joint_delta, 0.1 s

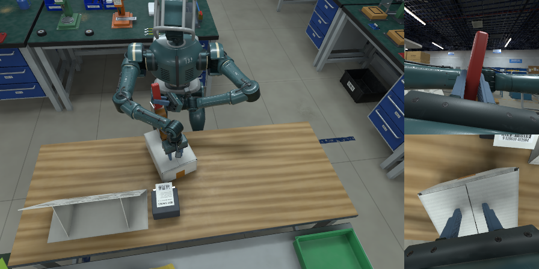R joints 89 8 -84 63 86 -95 -147, 547 -25 116, -1 -1 -100, 37 -93 1, 44. L joints 96 27 -113 125 -69 -53 -40, 366 -108 322, 26 -85 45, -92 -36 -16, 22. Torso joints 334. Base. Camera 1234 -10 1167, -61 10 -79, 9 99 5

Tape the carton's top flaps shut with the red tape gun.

R496496495495497501498501 L499513498479472515537478
